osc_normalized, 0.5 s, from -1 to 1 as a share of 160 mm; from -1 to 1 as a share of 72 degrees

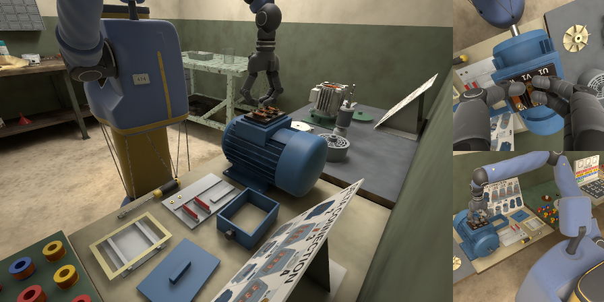R 647 176 275, 0 0 -100, 28 96 0, 10, tips 0 -17 159, 15 15 160, -15 15 160. Camera 1155 -418 534, -65 57 -51, 65 76 2

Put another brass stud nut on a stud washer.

[-0.036, -0.515, 0.031, -0.001, 0.000, 0.027, 0.79, 0.000, -0.017, -0.001, 0.000, 0.023, -0.001, 0.000, 0.020, 0.000]
